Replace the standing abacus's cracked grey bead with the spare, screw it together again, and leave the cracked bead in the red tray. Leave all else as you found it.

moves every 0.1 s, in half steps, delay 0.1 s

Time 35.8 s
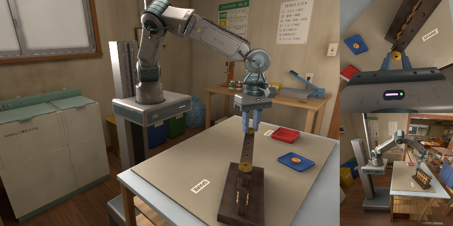C519 R568572410500600500401500488039e493477441

R500500500498624501500
R501500502498626501500
R501500502500624500500
R501500502499624498500
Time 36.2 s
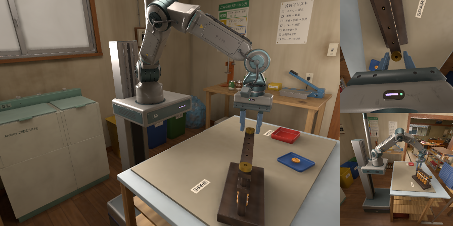C519 R568573409500600500429500571039e499472447

R501500502500624500500
R501498502500624500500e525486523
R500500500500622500500
R497500499499624498500
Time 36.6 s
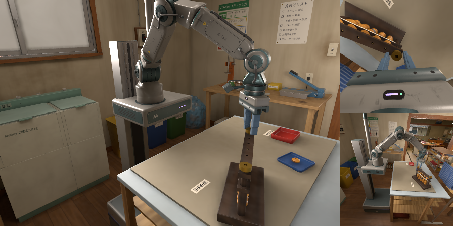C519 R568573410500600500511500599039e505469452

R498500501499624498500
R500498500500624500500
R500500500500624500500
R500500500500624500500
